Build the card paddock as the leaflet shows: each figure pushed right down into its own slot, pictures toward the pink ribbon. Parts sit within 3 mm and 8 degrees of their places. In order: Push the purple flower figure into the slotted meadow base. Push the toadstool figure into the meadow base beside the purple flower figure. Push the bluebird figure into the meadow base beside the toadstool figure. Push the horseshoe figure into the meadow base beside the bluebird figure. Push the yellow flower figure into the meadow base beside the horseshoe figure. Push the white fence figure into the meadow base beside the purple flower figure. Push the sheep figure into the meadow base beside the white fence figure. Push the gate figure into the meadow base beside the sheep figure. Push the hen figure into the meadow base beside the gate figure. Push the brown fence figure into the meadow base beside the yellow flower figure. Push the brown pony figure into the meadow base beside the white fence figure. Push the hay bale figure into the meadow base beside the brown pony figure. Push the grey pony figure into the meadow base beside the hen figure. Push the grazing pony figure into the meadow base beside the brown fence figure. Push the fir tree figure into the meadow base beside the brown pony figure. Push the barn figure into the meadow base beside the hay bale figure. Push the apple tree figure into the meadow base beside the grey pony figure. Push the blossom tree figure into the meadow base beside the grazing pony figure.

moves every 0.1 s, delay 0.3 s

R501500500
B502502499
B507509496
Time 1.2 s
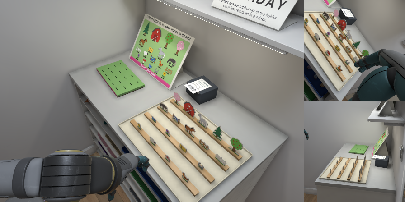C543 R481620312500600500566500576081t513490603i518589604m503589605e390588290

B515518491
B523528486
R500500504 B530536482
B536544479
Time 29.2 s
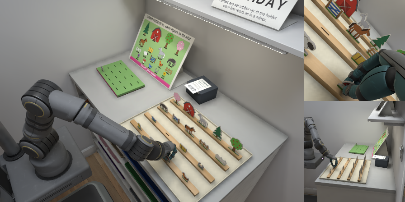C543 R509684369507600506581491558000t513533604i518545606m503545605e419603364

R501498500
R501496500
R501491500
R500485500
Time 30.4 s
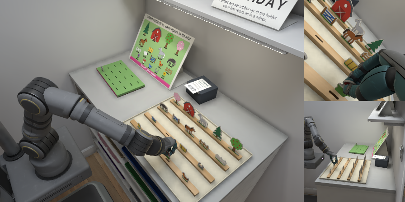C543 R509677369507600506581491558000t513534604i517544605m504545605e416601365

R500494505
R500489513
R499486527
R498488541500501500500
R497490554
R497491562
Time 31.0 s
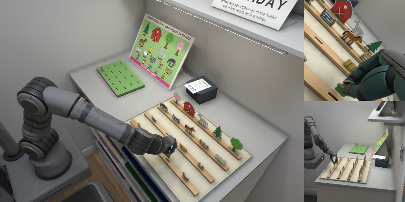C543 R509676370507600506581491558000t513534604i517544605m504545605e416601365

R496492566
R496493568
R496494567500501500500
R496494568
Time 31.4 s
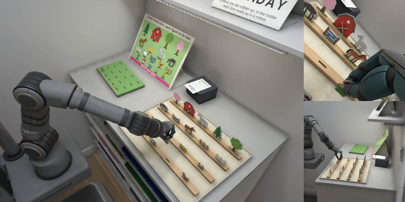C543 R508672386507600506581491557000t513534604i517544605m504545605e412599370

R494494567500501499500
R492495568
R489497567
R487498567
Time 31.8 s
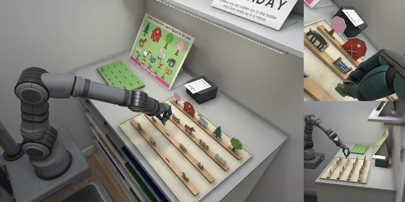C543 R506670409507600505582491557000t513534604i517544605m504545605e410599374

R483500566500501500500
R479500565
R475501563
R471501561
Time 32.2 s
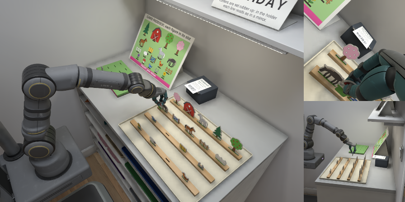C543 R502669431508600505582491556000t513534604i517544605m504545605e411600380

R468503558501501500500
R464504556
R460506554
R457506551
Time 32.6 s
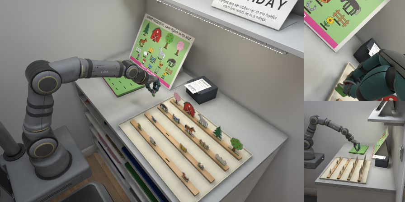C543 R493669453508600505582491556000t513534604i517544605m504545605e411601387

R454506549500501499500
R451505546
R449505544
R447505541
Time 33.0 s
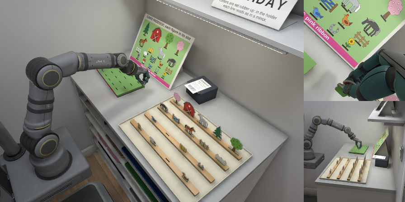C543 R480671471508600505583491555000t513534604i517544605m504545605e408602395

R446506539
R446506539
R445506539500501500500
R446506538
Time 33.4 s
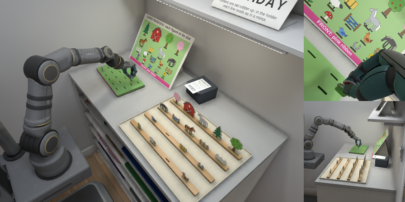C543 R462672486509599505583490554000t513534604i517544605m504545605e403604401

R447505537
R450505535
R457505530
R465506524501500500500
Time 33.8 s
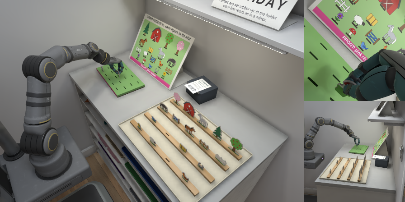C543 R443674499509599504584490554000t513534604i517544605m504545605e397608408

R478507515
R489507508
R497505502t502512496m500494497
hold
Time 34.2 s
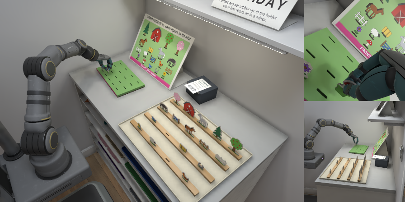C543 R426677510509599505584490553000t513534604i517544605m504545605e391614417

hold
hold
hold
hold
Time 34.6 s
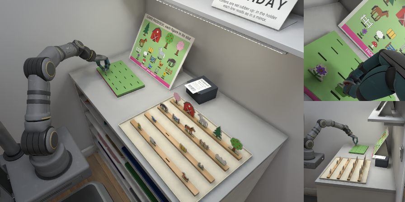C543 R424679512509599505584489553000t513534604i517544605m504544605e391615417

hold
R501499498
hold
R501499499500501500500
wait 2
R501500499
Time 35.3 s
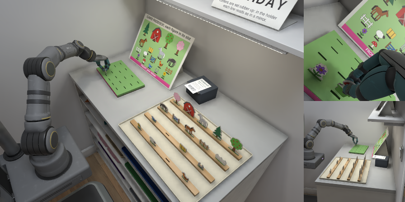C543 R424678511509599505584489553000t513534604i517544605m504544605e391614417

R501501499500499501500
R501503499500498501500
R501505499500497502500
R501506499
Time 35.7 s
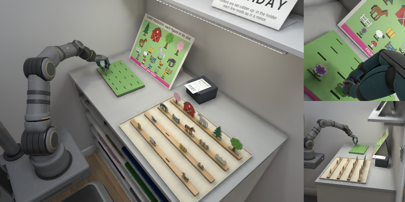C543 R424679511509599505584489553000t513534604i517544605m504544605e391615417

R501507499500498501500
R501507499
R501507500
R501507500
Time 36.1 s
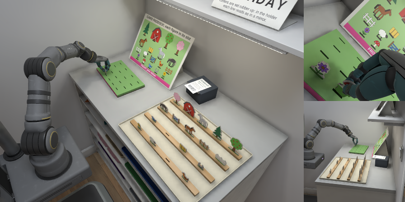C543 R424680511508600505583491555000t513534604i517544605m504544605e392614417

R501507500
R501506499
R501504499
hold
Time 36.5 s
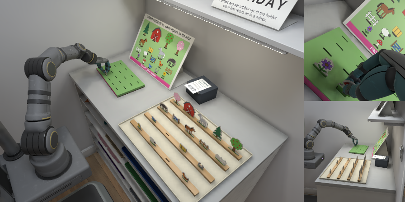C543 R424683512507600505583491556000t513534604i517544605m504544605e392615418

hold
Rt500510497i500494498m500497499
Rt500503499i500498499m500499499
Rt500499500i500501500m500501500
Rt500499500m500501500
Rt500498500i500502500m500502500
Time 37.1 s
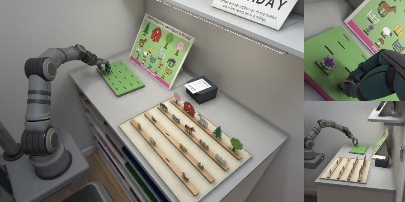C543 R424684511508600505583491556000t513533605i518545605m503545605e391615418

Rt500498500i500502500m500502500
Rt500494500i500506500m500506500
Ri500506500m500506500
hold
hold
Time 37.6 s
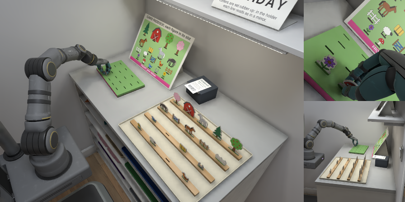C543 R424684511507600505583491556004t513530605i517547605m503547605e391615418

Rm500501500
R501496500
R501492500
R501485499
R502480498
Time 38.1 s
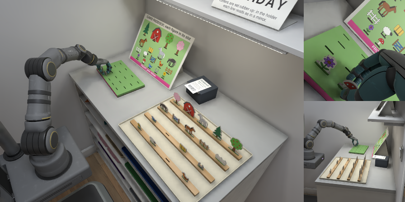C543 R424684511507600505583491556015t513526605i517553605m503553605e391615418

R507477495
R516477490
R531483480
R545489471500499500500
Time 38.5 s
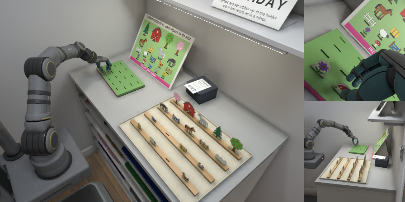C543 R425680511507600505583491556015t513526605i517553605m503553605e392614417

R555494465
R560495462
R560495460
R560496458
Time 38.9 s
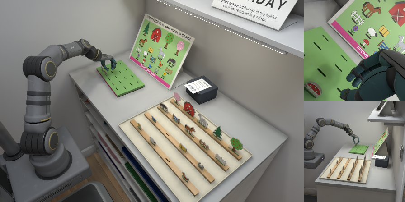C543 R435674505508600505582491556015t513526605i517553605m503553605e395610412

R557496455
R555496453500499500500
R551496449
R547497446
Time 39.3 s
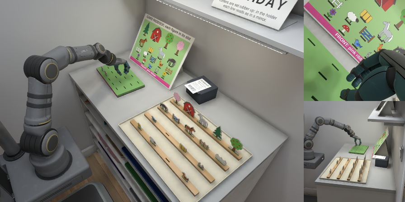C543 R456673492507600505582491557015t513526605i517553605m503553605e401606405

R542499442
R538501439
R533502436
R529503434500499500500
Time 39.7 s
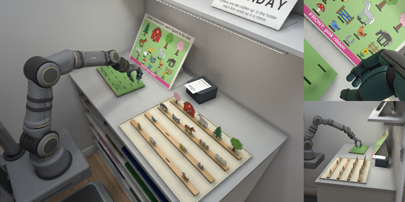C543 R475672473507600506581491557015t513526605i517553605m503553605e406602394

R525503432
R522504431
R520505432
R519506434
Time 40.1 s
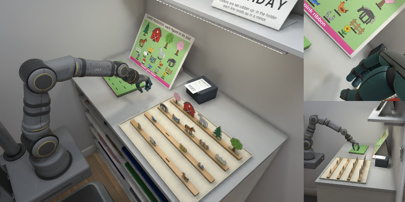C543 R485673454508600506581490558015t513526605i517553605m503553605e407600387

R517507441499499501500
R514508451
R509510467
R505512481
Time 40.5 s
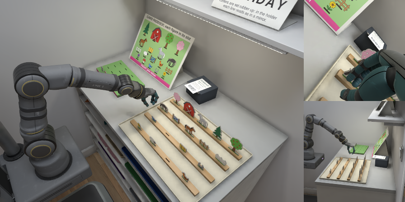C543 R492674432508600506581490558015t513526605i517553605m503553605e406598379

R502510492
hold
hold
hold
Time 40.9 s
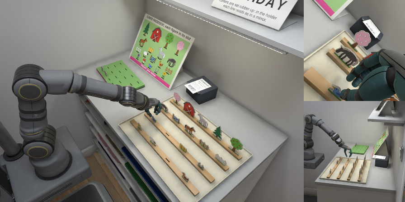C543 R495678421507600506581491559015t513526605i517553605m503553605e407598376

hold
hold
R500500501
hold
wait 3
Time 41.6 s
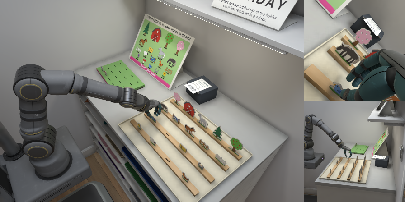C543 R495679420507600505581491559015t513526605i517553605m503553605e407598376

R501507501
R502515502500501500500
R502519502
R501518501
R501511500500501500500
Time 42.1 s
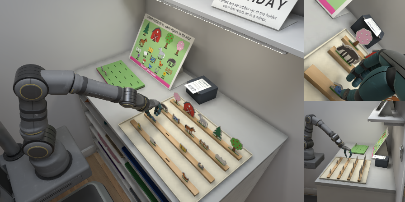C543 R495679421507600505581491559015t513526605i517553605m503553605e407598376

hold
hold
hold
Rt500504500i500497500m500497500
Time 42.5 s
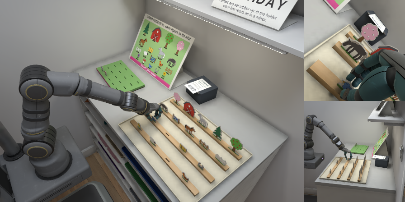C543 R495685421507600505581491558015t513526605i517553605m503553605e411599377

Rt500506500i500495500m500495500
Rt500506500i500495500m500495500
Rt500506500i500494500m500495500
Rt500505500i500494500m500495500
Rt500505500i500494500m500495500
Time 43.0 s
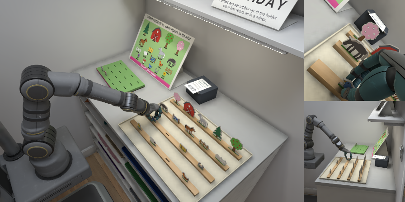C543 R495685421507600505581491557010t513529605i517551605m503551605e411599377

R500500500t500504499i500498499m500499500
Rt501509496i500495497m500499498
Rt502514494i499493496m500497497
Rt502515494i499491496m500496497
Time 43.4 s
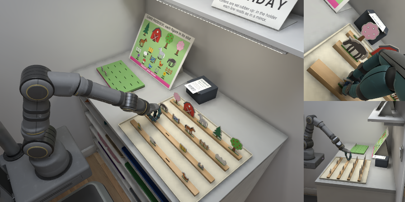C543 R495685421507600505581491557000t513532606i518545606m503545606e411599377

hold
Rt501513495
R501499500
R501497500
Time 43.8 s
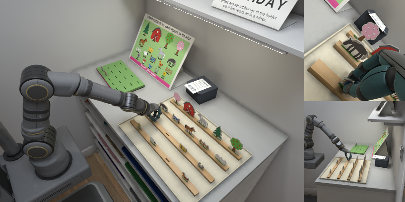C543 R495685421507600505581491557000t513534604i517545605m503546605e411599377

R501493500
R500488500
R500483500
R500483500
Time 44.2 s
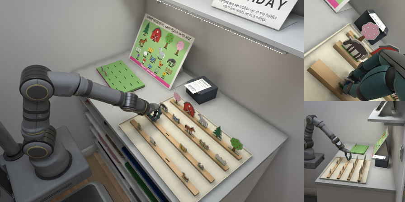C543 R495685421507600505581491558000t512534604i517545605m503546605e410599377

R500486500
R501492500
hold
hold
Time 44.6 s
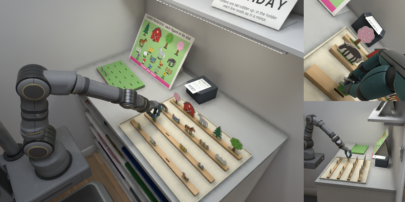C543 R495680421507600505581491558000t512534604i517545605m503546605e408598377

hold
R500491501
R499483506
R495479520
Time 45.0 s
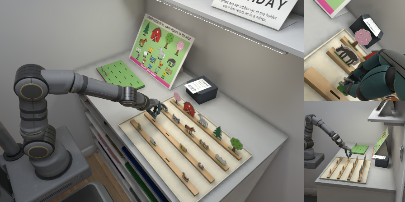C543 R495678421507600505581491557000t512534604i517545605m503546605e407598377

R491482536500501500500
R488486551
R485490560
R484495565501501500500
